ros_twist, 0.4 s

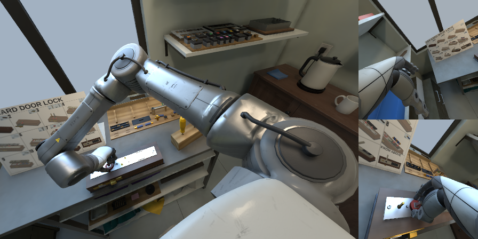R 532 11 80, 1 -1 -100, 69 -72 2, 25, tips 15 30 134, 26 71 135, 7 70 135, -11 47 60. L 405 514 466, 0 0 -100, -100 0 0, 104, tips 9 10 133, 25 -112 135, 7 -113 135, -11 -113 131. Base. Head -39 46. Camera 117 -47 663, 54 -44 -72, -63 -78 0

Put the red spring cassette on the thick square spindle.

right_twist: {linear: {x: 0.000, y: 0.000, z: 0.000}, angular: {x: 0.00, y: 0.00, z: 0.00}}
right_gripper: {position: 0.023}
right_thumb: {thumb_x: 0.003, thumb_y: -0.042, thumb_z: 0.011}
right_index: {index_x: 0.004, index_y: 0.021, index_z: 0.003}
right_middle: {middle_x: 0.001, middle_y: 0.016, middle_z: 0.005}
right_ring: {ring_x: 0.000, ring_y: 0.000, ring_z: 0.000}
left_twist: {linear: {x: 0.000, y: 0.000, z: 0.000}, angular: {x: 0.00, y: 0.00, z: 0.00}}
left_gripper: {position: 0.104}
left_thumb: {thumb_x: 0.000, thumb_y: 0.000, thumb_z: 0.000}
left_index: {index_x: 0.000, index_y: 0.000, index_z: 0.000}
left_middle: {middle_x: 0.000, middle_y: 0.000, middle_z: 0.000}
left_ring: {ring_x: 0.000, ring_y: 0.000, ring_z: 0.000}
cmd_vel: {linear: {x: 0.000, y: 0.000}, angular: {z: 0.000}}
head: {pan: 0.00, tilt: 0.00}
